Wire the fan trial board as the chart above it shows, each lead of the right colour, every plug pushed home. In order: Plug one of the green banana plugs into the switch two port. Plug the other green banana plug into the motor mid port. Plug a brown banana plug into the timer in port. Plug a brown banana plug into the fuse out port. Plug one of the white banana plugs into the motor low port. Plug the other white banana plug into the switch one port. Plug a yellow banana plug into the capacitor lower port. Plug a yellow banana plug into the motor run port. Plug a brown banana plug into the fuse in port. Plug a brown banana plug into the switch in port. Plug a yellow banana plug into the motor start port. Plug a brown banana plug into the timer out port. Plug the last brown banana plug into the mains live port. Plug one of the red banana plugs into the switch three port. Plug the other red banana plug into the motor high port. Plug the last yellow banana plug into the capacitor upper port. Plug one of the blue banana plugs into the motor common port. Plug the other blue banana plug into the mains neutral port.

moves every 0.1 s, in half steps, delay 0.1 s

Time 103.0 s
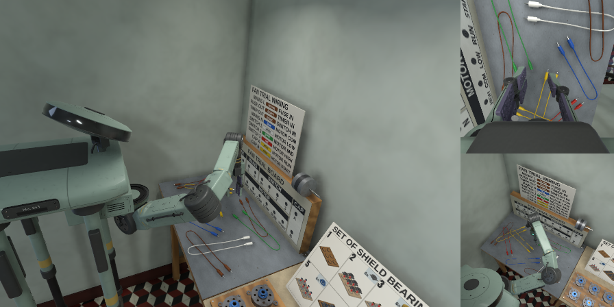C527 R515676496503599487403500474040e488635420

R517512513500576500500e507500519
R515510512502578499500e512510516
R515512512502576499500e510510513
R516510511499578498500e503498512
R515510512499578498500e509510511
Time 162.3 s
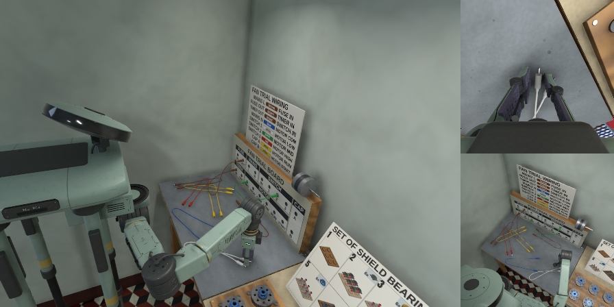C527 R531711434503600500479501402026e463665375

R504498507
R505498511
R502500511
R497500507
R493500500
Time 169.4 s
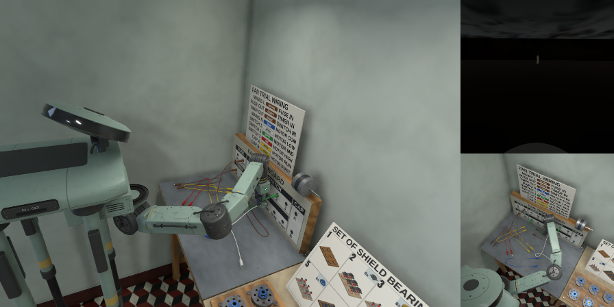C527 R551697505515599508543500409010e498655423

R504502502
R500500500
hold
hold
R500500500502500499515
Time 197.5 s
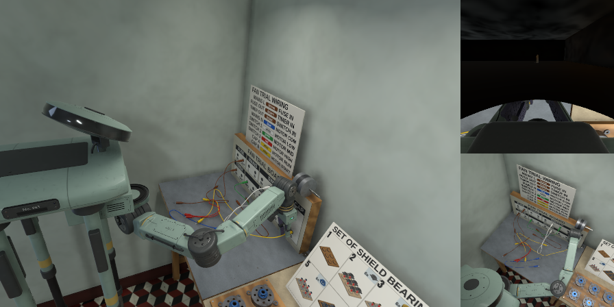C527 R572697458519598509542500409011e491665402

hold
hold
hold
hold
hold
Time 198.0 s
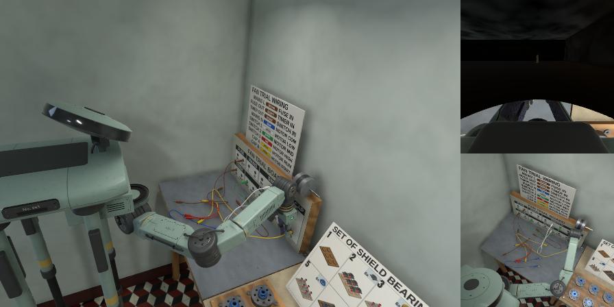C527 R572697458519598509542500409011e491665402

hold
hold
hold
hold
hold
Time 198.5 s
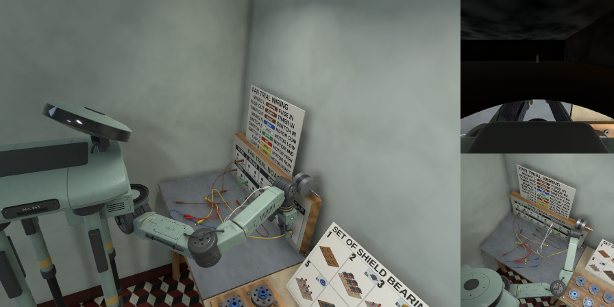C527 R572697458519598509542500409011e491665402

hold
hold
hold
hold
hold
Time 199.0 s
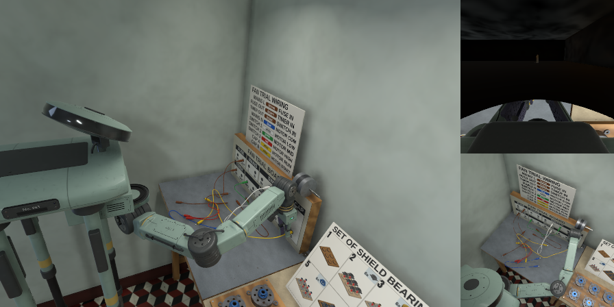C527 R572697458519598509542500409011e491665402

hold
hold
hold
hold
hold
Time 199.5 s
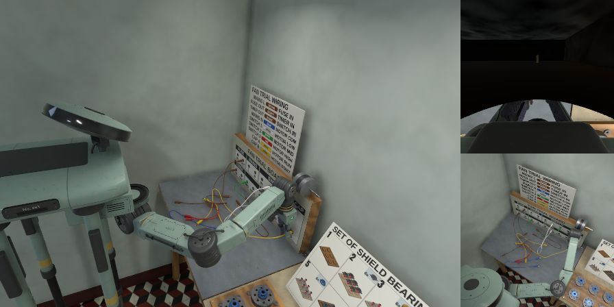C527 R572697458519598509542500409011e491665402

hold
hold
hold
hold
hold
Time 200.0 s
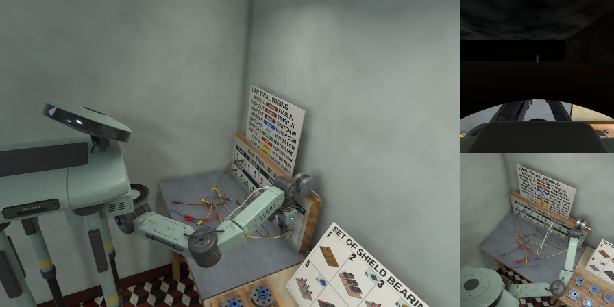C527 R572697458519598509542500409011e491665402

hold
hold
hold
hold
hold
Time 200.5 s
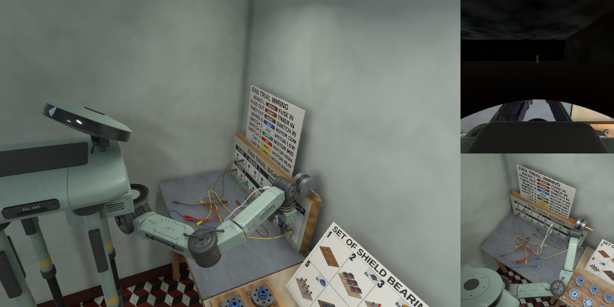C527 R572697458519598509542500409011e491665402

hold
hold
hold
hold
hold
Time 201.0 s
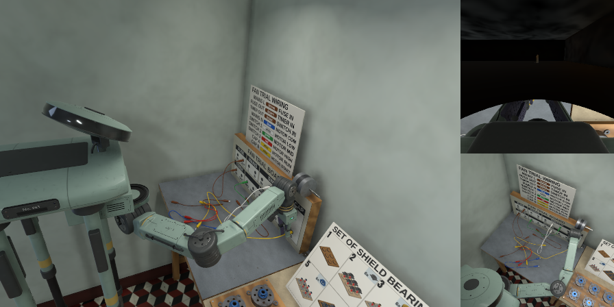C527 R572697458519598509542500409011e491665402

hold
hold
hold
hold
hold
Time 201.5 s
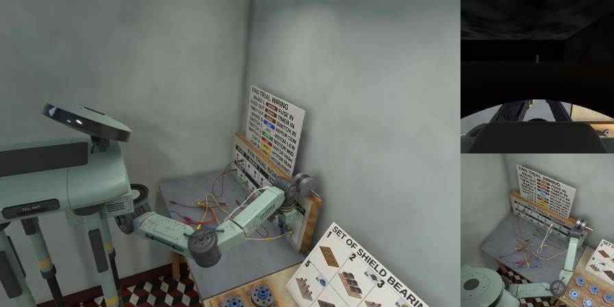C527 R572697458519598509542500409011e491665402

hold
hold
hold
hold
hold
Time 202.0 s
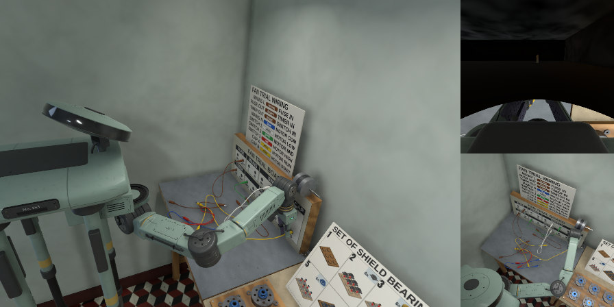C527 R572697458519598509542500409011e491665402

hold
hold
hold
hold
hold
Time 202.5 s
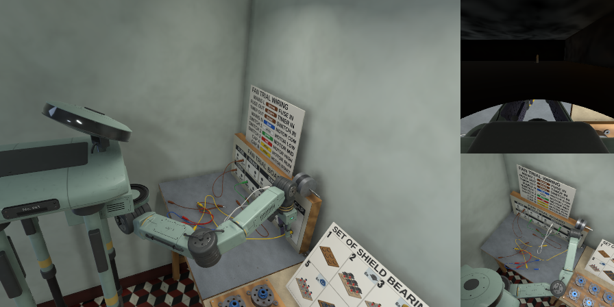C527 R572697458519598509542500409011e491665402

hold
hold
hold
hold
hold
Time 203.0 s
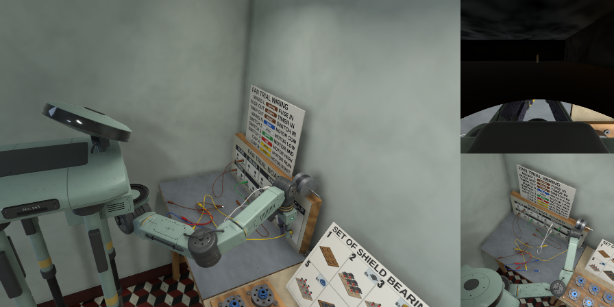C527 R572697458519598509542500409011e491665402

R500500500500500500514
hold
hold
hold
hold
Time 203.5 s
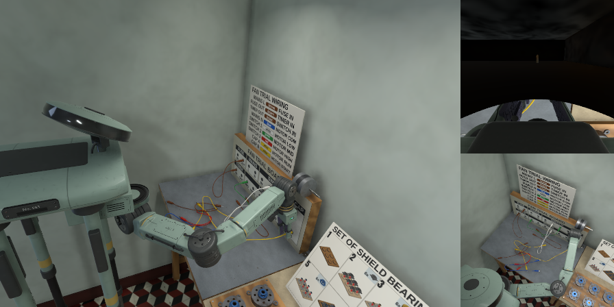C527 R572697458519598509542500409025e491665402

hold
hold
R493484497500500500515
R487464494
R479438489
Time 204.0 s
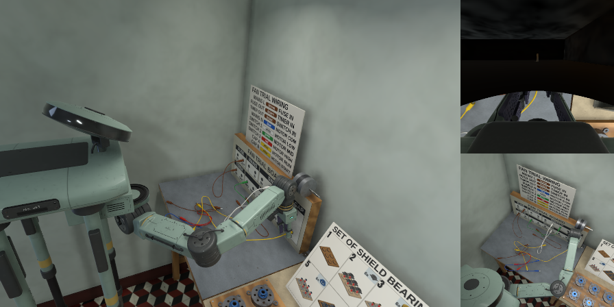C527 R571693457520598509541500409028e490663401

R471416487500502500500
R463400490500508500500
R456398497501518502500
R446424515499540503500
R443458533499564503500
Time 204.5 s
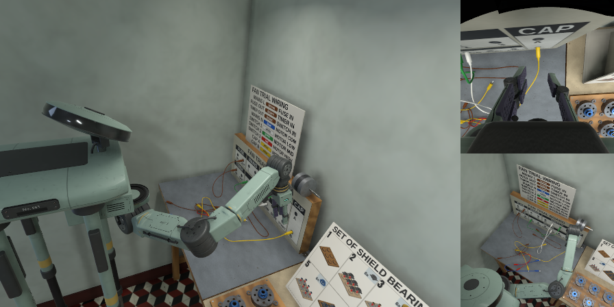C527 R562671456520598507532500405040e486652401

R444482547499576503500
R447492547499578503500
R448496549499580503500
R449498546501578502500
R450498548501578502500
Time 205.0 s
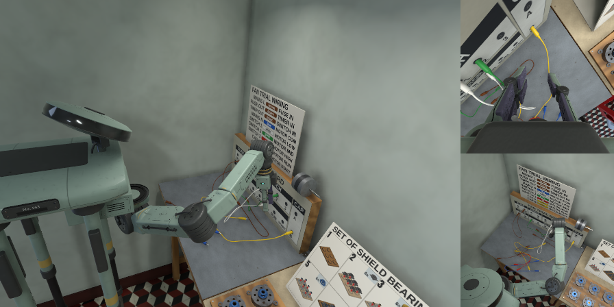C527 R547667468519598492464500407040e484642405

R450498548502578503500
R451498547504578502500
R450498545503576501500
R449498546501578502500
R450496545501578502500
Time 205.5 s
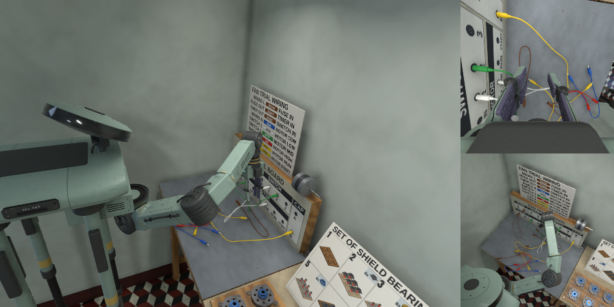C527 R532667482507598483408500460040e485632416

R452496544503578501500e506486532
R450498545503578501500e512502528
R450500545503576501500e508498524
R450498545503576501500e509502522
R450496545503580501500e512508519
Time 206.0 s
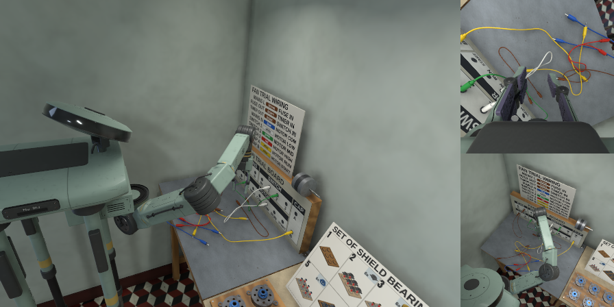C527 R520666493496599483403500523040e486629423

R452498544503578501500e512510516
R450498545502578499500e513512513
R449498543502578499500e509506511
R449498543502578499500e508506509
R449498543502578499500e508508509
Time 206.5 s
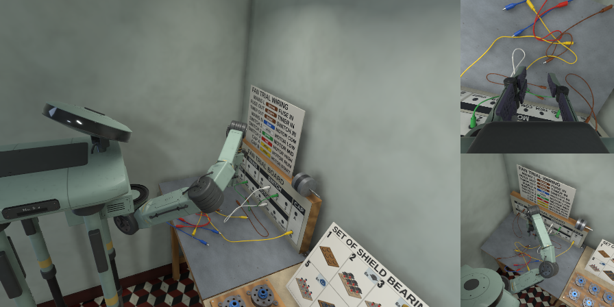C527 R507666504488599491442500581040e489631427

R449498543500580500500e511512510
R449498543500578500500e512514511
R449498543502578499500e513514513
R448500544502580499500e514516515
R450504541500576500500e512512519
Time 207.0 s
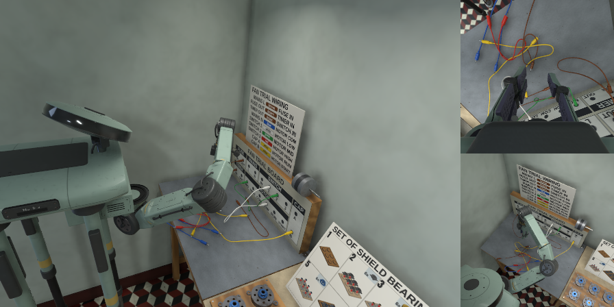C527 R492665517487599503518500598040e492635431

R452510540500572500500e508506516
R458522535500562500500e511512517
R468530527500550500500e510512513
R480534517500532500500e508512505
R491528508500514500500e503506498
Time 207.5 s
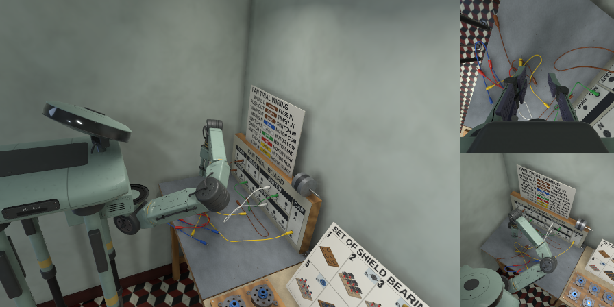C527 R482671526491599508564500577040e494637434

R497518502
hold
hold
hold
hold
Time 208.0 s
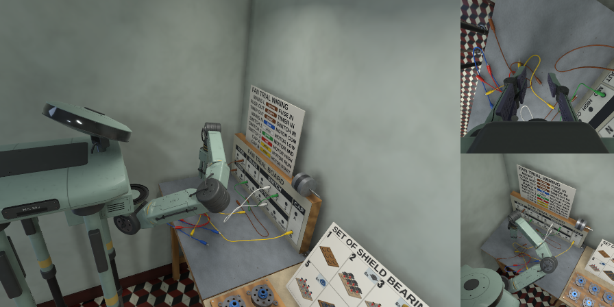C527 R481673526491599508565500576040e494637434

hold
hold
hold
hold
hold
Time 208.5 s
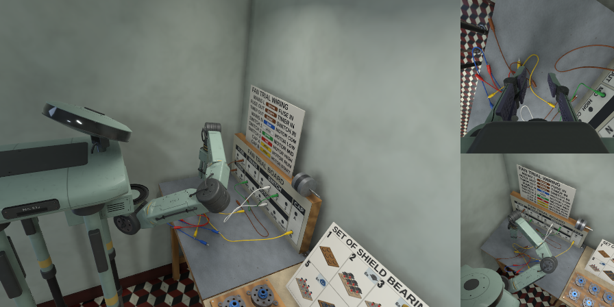C527 R482673526491599508565500576040e494637434

hold
hold
hold
hold
hold
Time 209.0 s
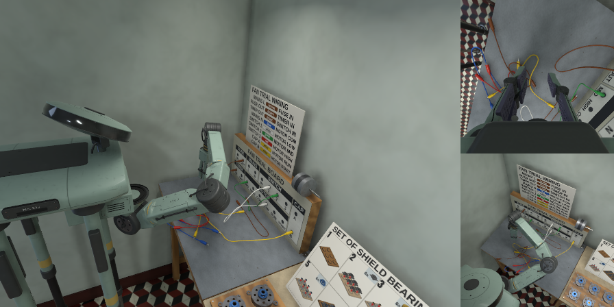C527 R482673526491599508565500576040e494637434

hold
hold
hold
hold
hold
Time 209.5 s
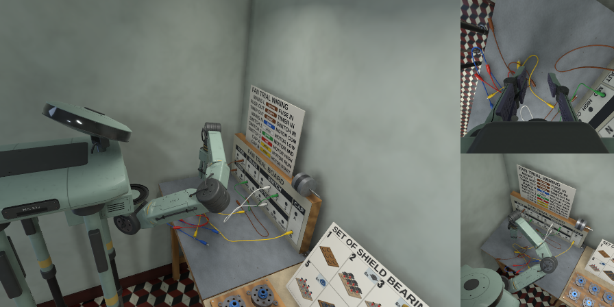C527 R482673526491599508565500576040e494637434

hold
hold
hold
hold
hold
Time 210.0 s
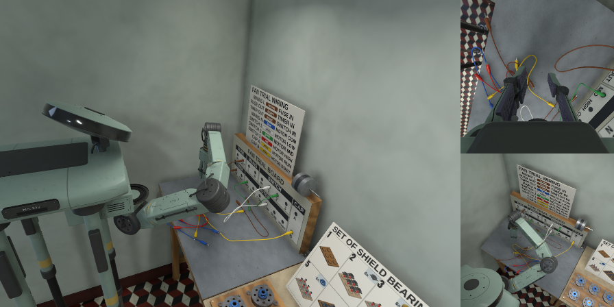C527 R482673526491599508565500576040e494637434

hold
hold
hold
hold
hold
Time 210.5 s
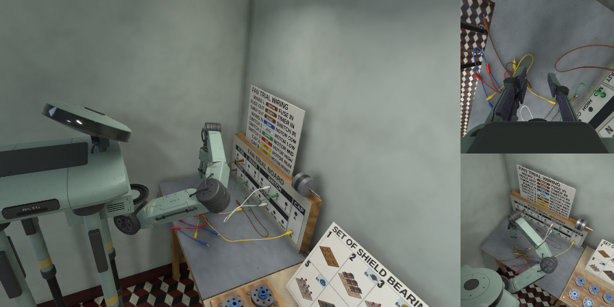C527 R482673526491599508565500576040e494637434

hold
hold
hold
hold
hold
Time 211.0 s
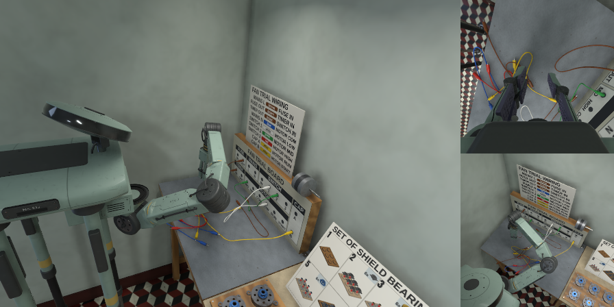C527 R482673526491599508565500576040e494637434

hold
hold
hold
hold
hold
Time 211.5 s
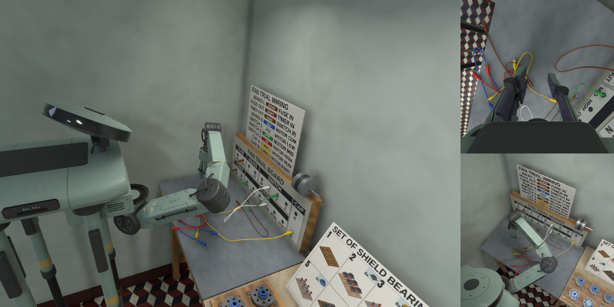C527 R482673526491599508565500576040e494637434

hold
hold
hold
hold
hold
hold
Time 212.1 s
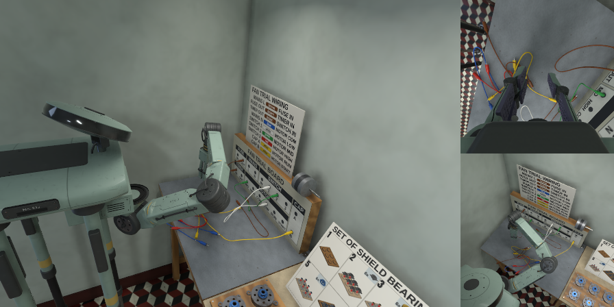C527 R482673526491599508565500576040e494637434

hold
hold
hold
hold
hold
hold
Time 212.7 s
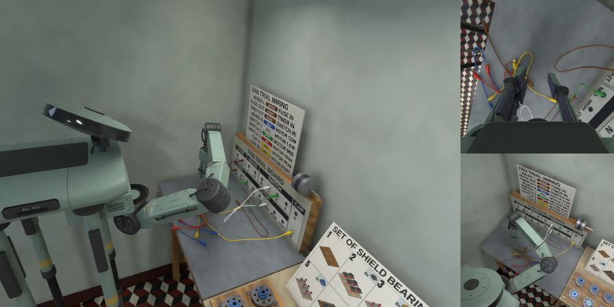C527 R482673526491599508565500576040e494637434

hold
hold
hold
hold
hold
hold
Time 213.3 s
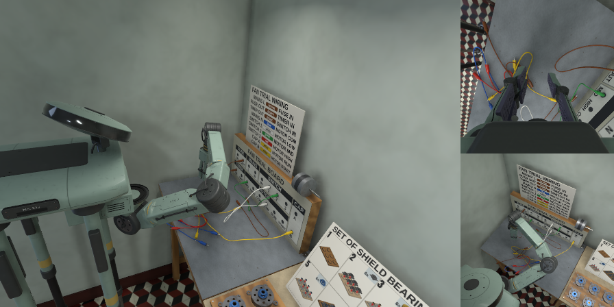C527 R482673526491599508565500576040e494637434

hold
hold
hold
hold
hold
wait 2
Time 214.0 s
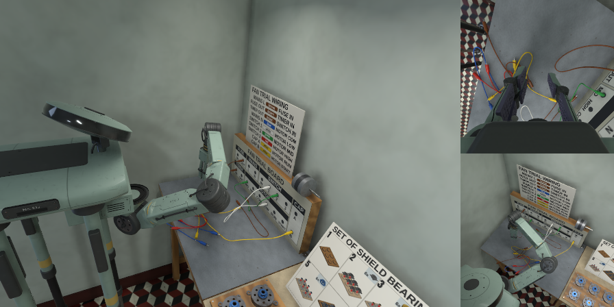C527 R482673526491599508565500576040e494637434

hold
hold
hold
hold
hold
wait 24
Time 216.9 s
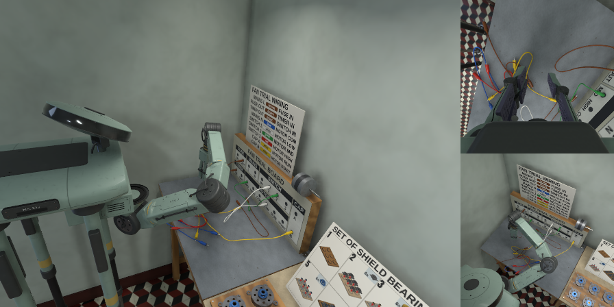C527 R482673526491599508565500576040e494637434

hold
hold
hold
hold
hold
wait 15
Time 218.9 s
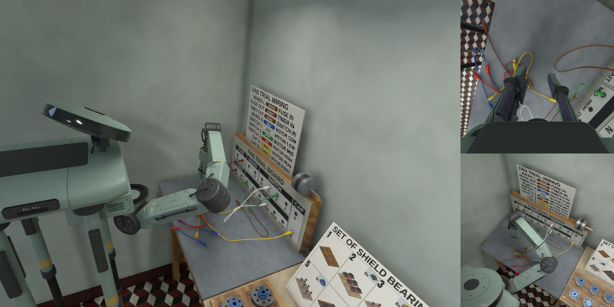C527 R482673526491599508565500576040e494637434

hold
hold
hold
hold
hold
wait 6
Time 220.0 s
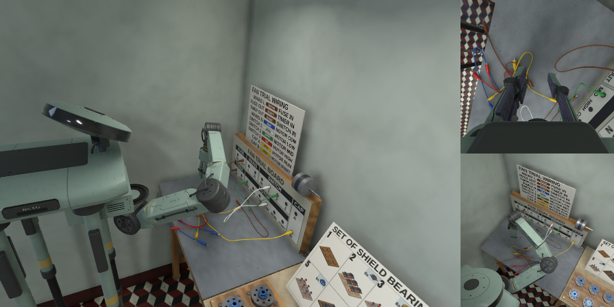C527 R482673526491599508565500576040e494637434

hold
hold
hold
hold
hold
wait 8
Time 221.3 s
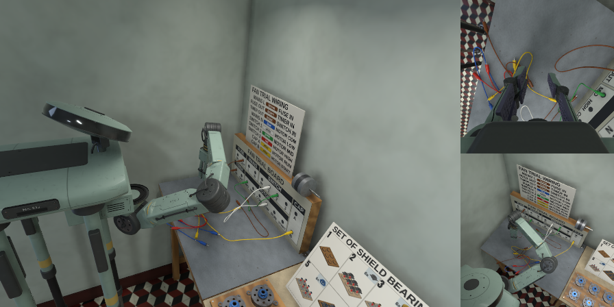C527 R482673526491599508565500576040e494637434

hold
hold
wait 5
R502502499500492500500
R502504496500478500500
R506506494500458500500
